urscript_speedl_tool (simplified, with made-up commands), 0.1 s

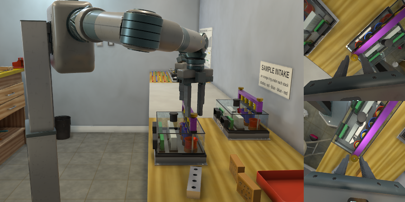R 158 286 1054, 0 100 0, 90 0 43, 42. L 157 286 1347, 0 100 0, -57 0 -82, 42. Base. Camera 483, 0 22 98, 100 0 0

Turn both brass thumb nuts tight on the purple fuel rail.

right: speedl(in_tool([0.002, 0.001, -0.038, 0.00, 0.00, 0.00]), a=5)
right: rq_move(172)
left: speedl(in_tool([-0.002, -0.002, -0.039, 0.00, 0.00, 0.00]), a=5)
left: rq_move(171)
set_base([0.000, 0.000, 0.00])
